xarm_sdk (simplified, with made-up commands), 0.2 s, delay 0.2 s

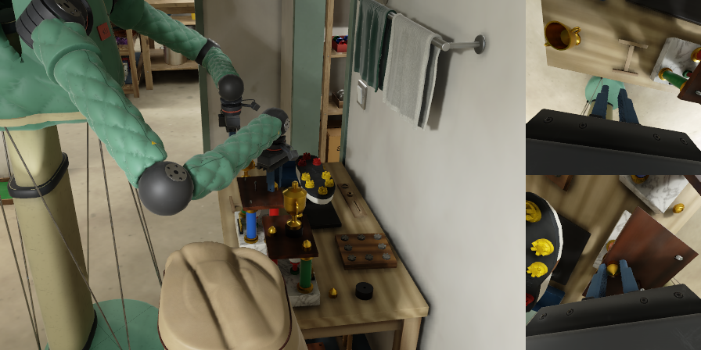R 645 -175 184, 1 0 -100, -64 -77 0, 24. L 517 65 213, 0 0 -100, 9 -100 0, 18. Base. Camera 549 -1619 980, 4 88 -46, 100 -4 0
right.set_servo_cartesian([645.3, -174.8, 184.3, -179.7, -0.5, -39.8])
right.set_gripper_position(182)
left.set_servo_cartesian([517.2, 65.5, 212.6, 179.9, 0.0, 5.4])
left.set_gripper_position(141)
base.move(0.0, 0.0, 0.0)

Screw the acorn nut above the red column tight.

right.set_servo_cartesian([645.3, -174.5, 184.8, -179.8, -0.4, -81.7])
right.set_gripper_position(0)
left.set_servo_cartesian([517.1, 65.6, 212.5, 179.9, 0.0, 5.4])
